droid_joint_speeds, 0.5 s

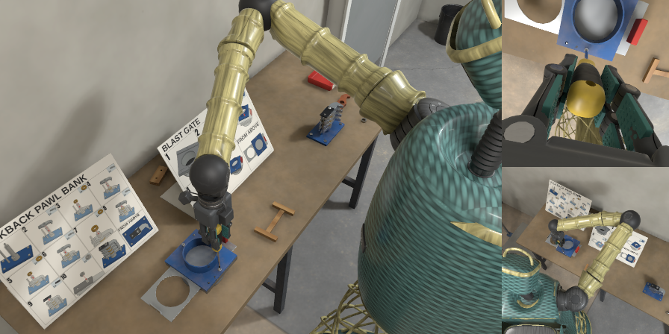R joints 108 38 66 129 -86 -71 -65, 539 -65 1099, 0 0 -100, -47 -88 0, 31. Torso joints 814. Base. Camera 377 542 2028, 8 -67 -74, -99 -12 0

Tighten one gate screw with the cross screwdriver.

[-0.02, 0.02, 0.03, 0.01, -0.01, -0.03, -1.92, 0.91, 0.001, 0.000, 0.000, 0.000]
